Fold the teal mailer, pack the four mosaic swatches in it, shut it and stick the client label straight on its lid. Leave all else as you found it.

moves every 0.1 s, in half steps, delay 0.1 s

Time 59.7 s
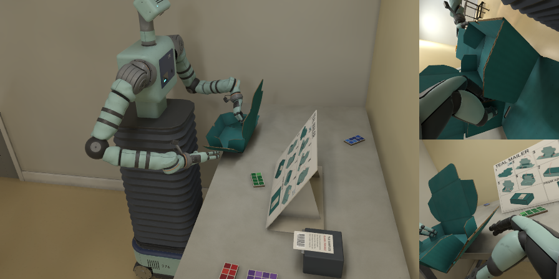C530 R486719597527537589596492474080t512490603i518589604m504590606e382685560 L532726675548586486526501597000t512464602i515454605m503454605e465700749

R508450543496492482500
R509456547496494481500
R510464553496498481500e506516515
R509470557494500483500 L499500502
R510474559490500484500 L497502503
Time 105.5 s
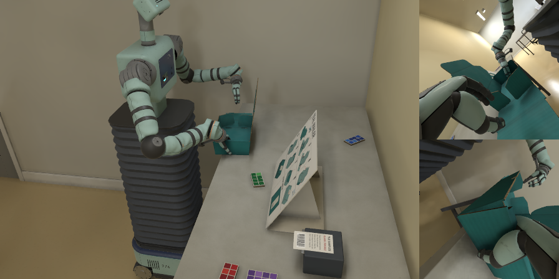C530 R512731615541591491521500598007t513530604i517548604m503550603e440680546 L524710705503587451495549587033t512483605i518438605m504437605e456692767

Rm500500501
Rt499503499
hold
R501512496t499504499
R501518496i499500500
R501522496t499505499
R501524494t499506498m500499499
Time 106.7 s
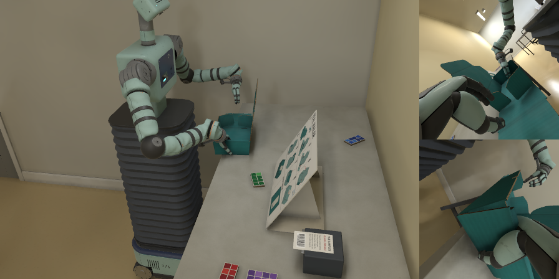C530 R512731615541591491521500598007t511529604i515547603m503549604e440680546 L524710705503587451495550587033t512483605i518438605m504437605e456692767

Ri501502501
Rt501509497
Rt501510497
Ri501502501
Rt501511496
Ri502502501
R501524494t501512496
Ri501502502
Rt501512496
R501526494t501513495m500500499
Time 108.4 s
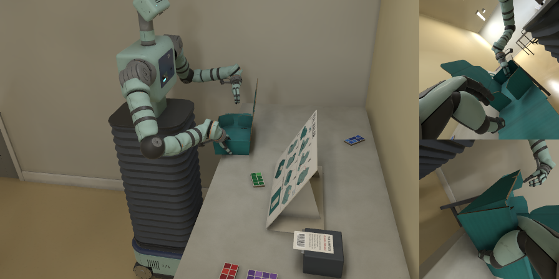C530 R513731615542590490521500598006t512530603i516548603m503549603e440681546 L524710705503587451495549587033t512483605i518438605m504437605e456692767

Rt501517493
R501522496500498500500t501516494i501504502m500500501
R499508496506500515500
R500494498510502526500t501508498i502507502m500502501
R500494500508502519500t502505499i502501501m500499500
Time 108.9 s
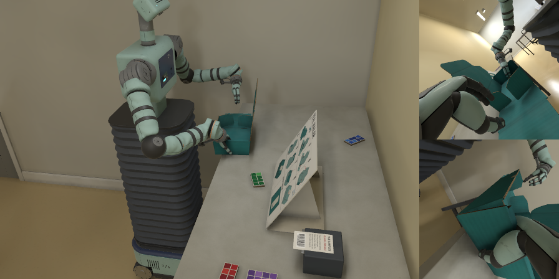C530 R512731614537593491522501598006t512532603i516550604m503551605e442679546 L524710705503587451495549587033t512483605i518438605m504437605e456692767

R498496500504502507500t502506498i501496499m500495498
R496498501t503512495i500490496m500492496
Rt503515494i499490496m501491496
R498500499t502514494i499493497m501493497
R500502498t502515494i499493498m501492497
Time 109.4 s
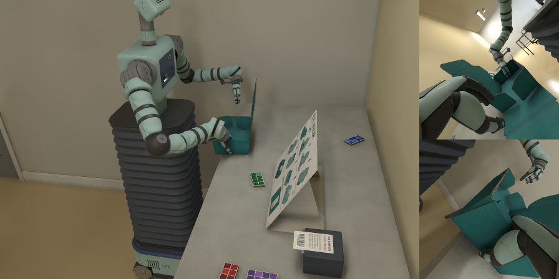C530 R512731615528596494523499597005t512533603i518550604m503551604e444677545 L524710705503587451495549587033t512483605i518438605m504437605e456692767

hold
Rt503517493i500491497
Rt503520491i500489496m500491496
Rt504522489i499488495m500490496
R500502498500500498500t503519491i499490496m500492497
R501502498498498490500t502513495i499494498m500494498
R501504498496496482500t502509497i500496499m500496499
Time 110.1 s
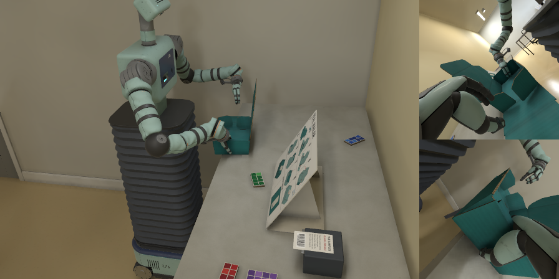C530 R512731615530595494523499597004t512534603i517549604m504551605e444677545 L525710705503587451495549587033t512483605i518438605m504437605e456692767

R503504497495496479500t500503499i500499500m500498500
R503506497497498478500t499500500i500501500m500500499
R501506498498498484500t499500500m500501500
R501506498t499499500i500502500m500502500
Rt499499499i500503500m500503500
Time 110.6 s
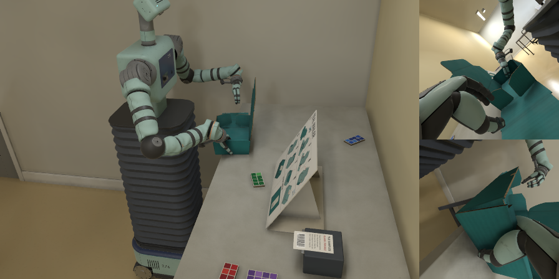C530 R513731615543590492520499598008t512531604i517551604m504552605e440680546 L524710705503587451495549587033t512483605i518438605m504437605e456692767

Rt499499499i500503500m500503500
hold
hold
R499508496i500501500
R499514496
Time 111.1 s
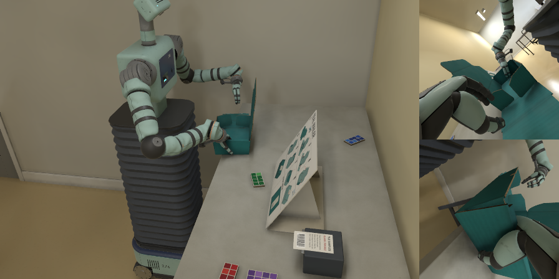C530 R513731615543590492520499598013t512529603i517554604m504556605e440680546 L524710705503587451495549587033t512483605i518438605m504437605e456692767

R499520496
R499522494
R499524494i500501501m500498500
Rt501501500
R500526492
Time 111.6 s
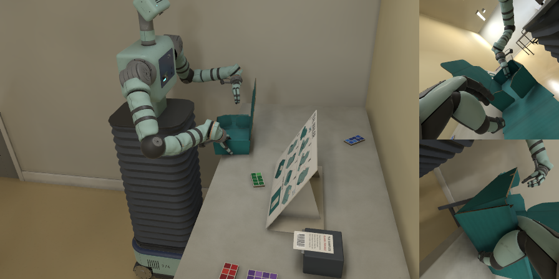C530 R513731615543590492521499598013t511528603i516552603m504555605e440680546 L524710706503587451495550587033t512483605i518438605m504437605e456692767

hold
Rt501502499i501503501
Rt501503499
Ri501504501
Ri502504502
hold
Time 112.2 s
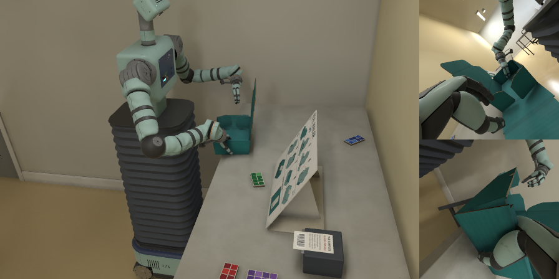C530 R513731615543590492521499598012t511528603i516552603m504554605e440680546 L524710705503587451495550587033t512483605i518438605m504437605e456692767

Rt502503499
Ri502504502
Rt501504499i502505502
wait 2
Ri502506502
Rt501504499
R498528492
Rt501505499
Ri502507502
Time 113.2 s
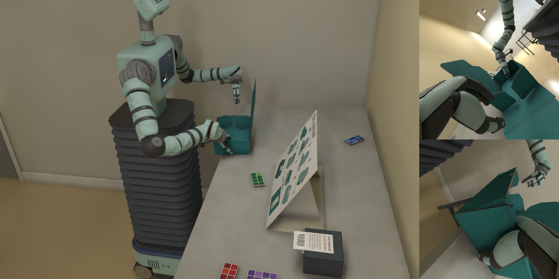C530 R513731615543590492521499598012t512529603i517552604m504554605e440680546 L524710705503587451495550587033t512483605i518438605m504437605e456692767

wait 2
R498522492t501506498i502506502m500499499 L501482461521504501500
R498516492t501500500i501507502m499500500 L499466426540506503500
R496512493t501503500i501502501m499498500 L500464418545506500500
R497510495t501506498i500498500m500497499 L498470420542506494500e589472488
R497508495t501508497i500496499m500496498 L500488430532506480500e561496470
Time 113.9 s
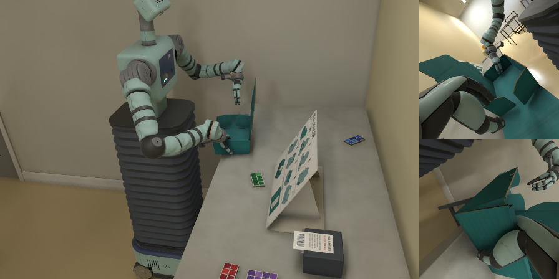C530 R513731615543590492521499598012t513529603i517554604m503554605e440680546 L524705692501597476499524597033t512483605i518438605m504437605e469687768

Rt501507498m500496499 L503506440522506464500m500501500e525520459
Rt501506499m500497500 L503514442517506457500
Rt501507498m500497499 L504520446515506458500t500499500m499500500
Rt502514495i500494498m500496498 L501526461511504467500i500501500m500501500
Rt502516494i500492498m500495498 L499534478505502478500t500498500i500502500
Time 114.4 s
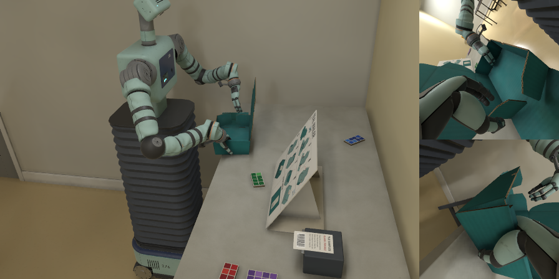C530 R513731615543590492520499598007t513531603i517551604m503551605e440680546 L527708677533594495508502600032t513483605i518438605m503438605e477691757

Rt503520490i500490496m501493497 L498540492501500487500t500495499
Rt503520490i500490496 L498544499500500492500t500499500m500502500
Rt503522490i500488496m500492497 L496544501499500494500t500497500i500501500m500501500e460520489
L496540501499500494500t501493499i500504500m500502500
Rt503522489m500492497 L498526499499500494500t501500500i500501500m500501500
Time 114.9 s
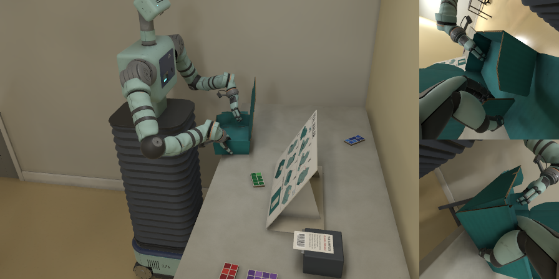C530 R513731615543590492520499598004t513533603i518549603m503551604e440680546 L527720675542591495509501600027t513480604i518440605m504440605e468697753

R496508499500500498500 L498514499t500494499i500504500m500503500
L498506500501500498500t499500500i500501500m500502500
R498508499 L498502500t499497500i500504500m500505500
L498500499500500498500i500504500m500505500
L498500499t500498500i500504500m500505500
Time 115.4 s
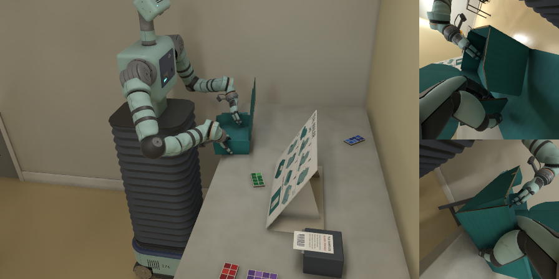C530 R513731615543590492521499598004t513533603i518548604m503550605e440680546 L527724675544590496509500600018t513475604i518445605m504444605e464699752

L498500500500500498500t500497500i500504500m500505500
L498502500i500504500m500505500
L498502499500500498500t500497500i500505500m500505500
Lt500497500i500505500m500505500
L500498500500500498500t500497500i500505500m500505500
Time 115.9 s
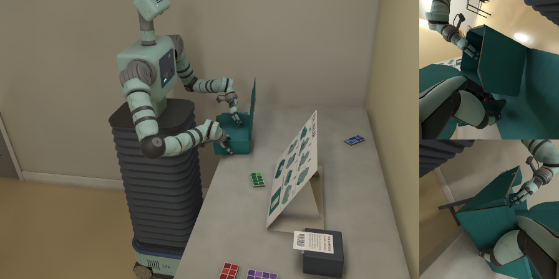C530 R513731615543590492521499598004t513533603i518548604m503550605e440680546 L526725675546589495509501600007t513471604i518451605m504452605e463699752

L500498500t500497500i500505500m500505500
Lt500499500i500504500m500501500
Lt501489496i499507497m500504497
Lt503479491i499512493m500507495
Lt503474487i499514491m500510494
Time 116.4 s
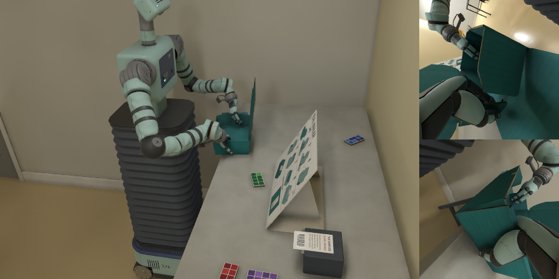C530 R513731615543590492521499598004t513533603i518548604m503550605e440680546 L527725675546588495509501600000t513469604i518458605m504454605e463699752

Lt503476488i498513493
L500498498m501510495
L507502494500504500500t505477489
L514504489500510502500m501511495
L518506488500512502500t504477489i498514493m500510495
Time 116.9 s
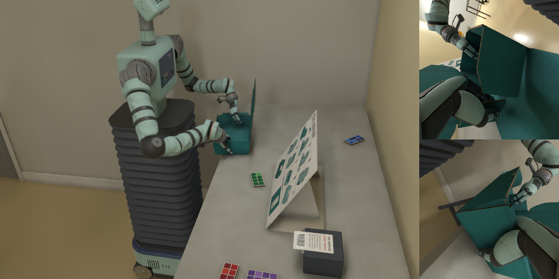C530 R513731615543590492521499598004t512532603i518548604m503550604e440680546 L527726674546589494512501599000t512467603i518458604m504455605e464699752

L518508488500510502500
R496508499501502498500t504524488i499491496m500494497 L516508488500508502500
R494508499503508495500 L510508490501508504500
R492508502503512495500m500496498 L504510491501504506500
R490508502503514497500t504524488i500490495m501494497 L501512494
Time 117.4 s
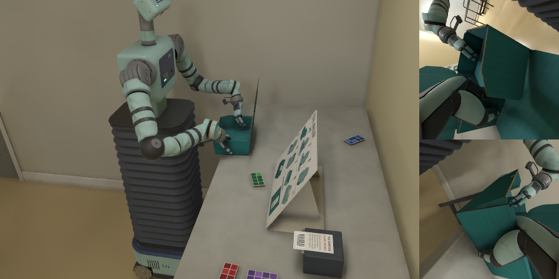C530 R513731614542590488527501596004t512531603i517547603m503549604e438681547 L531728671543590490520501598000t513467603i519458604m503457604e471698750

R490508500 L499506496500500502500
R490508502503502495500t505523489 L498504499
R494508501
hold
hold
R501504498504488491500t504520491i499493497m500495497 L500506500t502477489i497515492m501507497
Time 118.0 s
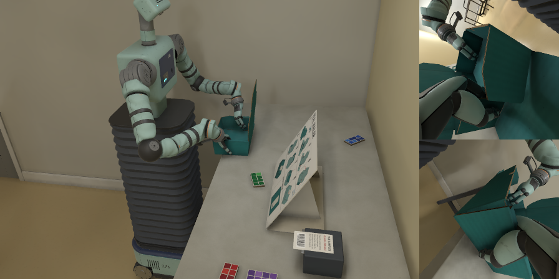C530 R512731614541590485533500594004t511531603i518547603m504549604e436684549 L531729670541591490520501598000t513467603i519458604m503457604e472698750

R506502492505480485500t503514495i500496499m500497499 L500512500
R512502489504478483500t500505499i500499500m500499500 L500514500
R515504486505478485500t498501499i500501500m500501500 L500516500
R512508489506484488500t497501499m500502500 L501514498502500501500
R508512490i500501500
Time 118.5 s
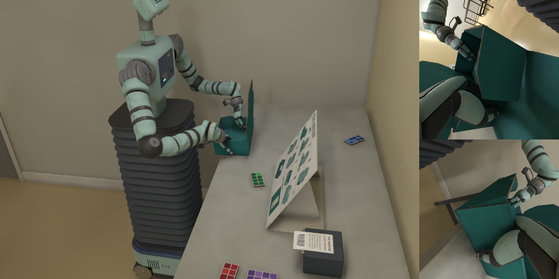C530 R514730614549587493519497598007t514528604i517548603m504549604e438679545 L531730671542590490520501598000t512467603i519458604m503457604e471698749

R504516491
Ri500499500
Rt498504499i500498500
R504516491503496495500t498505498
hold
Rt498506498i500498499
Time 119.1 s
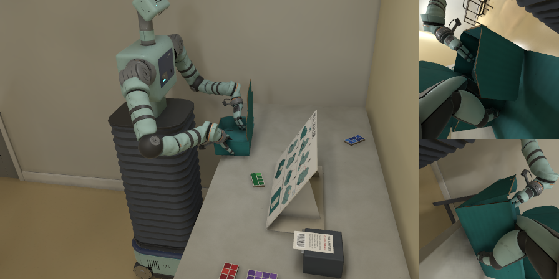C530 R515730614551586494518496598009t512527604i517547603m504550604e439679544 L530730671542590490521501598000t512467603i519458604m503457604e471698749

R504518491
R504522491t498507498i500498499
R504524491i500498499
R504526491t499508498
Ri500498499 Li498516491m502508495
R504526491t499509497
R504528491t499510497i500497500
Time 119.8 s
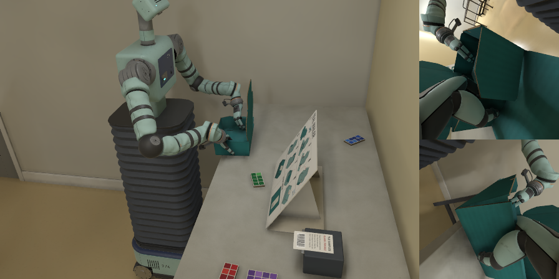C530 R515730614550586494518497598008t511527604i517546603m504550604e439679545 L530730671542590490521501598000t512467603i517458604m504457604e472698749

Lt505477489i500515492m499507497
Rt500511497
Rt501512496
hold
Rt501513495
Rt501514495i500497498
Rt502514495
R504526491500496492500t502515495
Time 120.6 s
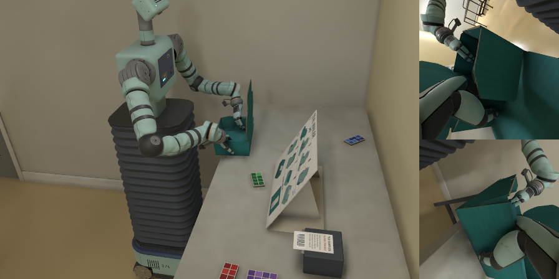C530 R515730614549587493519497598008t510528603i518546603m504550604e439679545 L530731671542590491521501598000t511467603i516458604m504456605e471698749

R504528493496496493500
R504528493496494493500t502516494
R505528495496494493500
R505528495494496493500t503516494
R505528497494496493500t503516494
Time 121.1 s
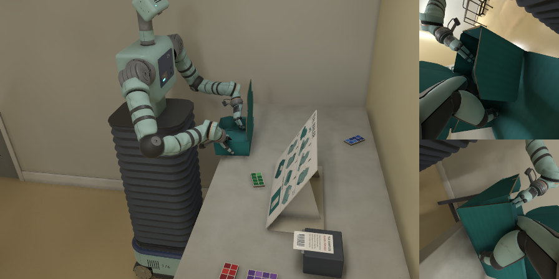C530 R515730614549587490518501598007t511529603i518546603m504550604e440679545 L530731671542590491521501598000t511467603i516458604m504456605e471698749

Rt503517494
Ri499496499
hold
Rt503518493
Ri500496498
Rt504518493
hold
Rt504519493
Rt504518493
R505526497498498492500
R505528497496498493500i500497499m500501500
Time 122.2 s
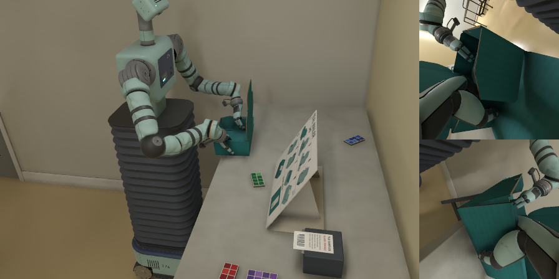C530 R515731614549586488518504598006t511529603i517546603m504550604e441680546 L530731671542590491521501598000t511467603i516458604m504456605e471698749

R505528497496498493500
R506528499497498495500t504517493
R506528499497496495500i500497499
R506526499496496493500
Ri500498499
